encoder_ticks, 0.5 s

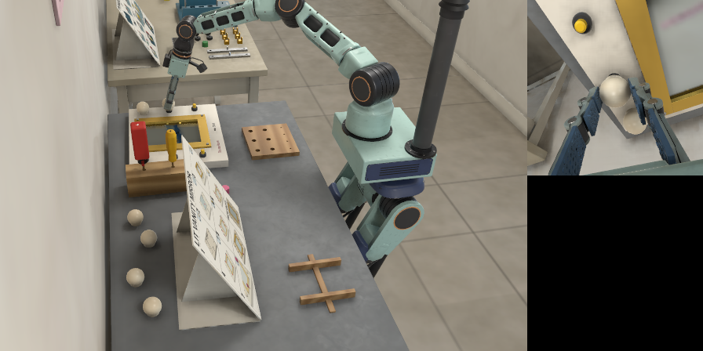R joints 65 68 49 61 -45 54 -10, 581 -454 73, 27 -6 -96, 19 98 -1, 42. Torso joints 375. Base. Camera 681 1396 1109, -19 -78 -59, -98 21 3
2785,2820,2603,2743,1531,2657,1932,42,375,0,0,2048

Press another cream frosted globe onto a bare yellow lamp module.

2779,2838,2592,2738,1527,2642,1930,32,375,0,0,2048
